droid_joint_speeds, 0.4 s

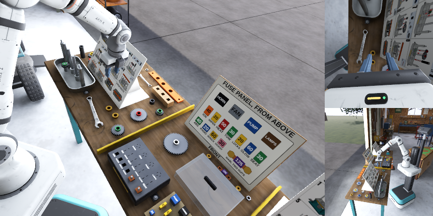R joints 20 24 106 20 49 86, 565 -120 210, 12 23 -97, 88 -47 0, 39. Torso joints 578. Base. Camera -120 -456 774, 70 8 -71, 24 -96 13

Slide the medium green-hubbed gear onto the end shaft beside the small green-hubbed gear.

[0.59, 0.25, -0.10, 0.73, -0.19, -0.23, 0.65, 0.000, 0.000, 0.000, 0.000]
